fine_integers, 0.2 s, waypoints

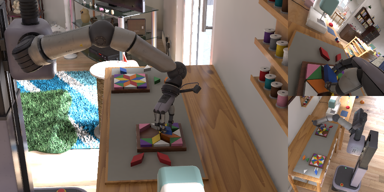R 540 -315 68, 6 -15 -99, -67 -74 7, 25, tips 13 20 105, 20 58 105, 5 57 105, -8 35 50. Base. Camera 407 -1634 839, 4 90 -44, 100 -5 -1
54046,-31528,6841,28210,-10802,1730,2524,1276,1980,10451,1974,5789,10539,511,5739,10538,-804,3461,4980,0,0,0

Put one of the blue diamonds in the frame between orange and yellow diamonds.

53734,-33308,6335,27761,-11472,1862,1041,1288,2623,10289,1945,5541,10494,502,5353,10401,-802,3465,4974,2,-7,0
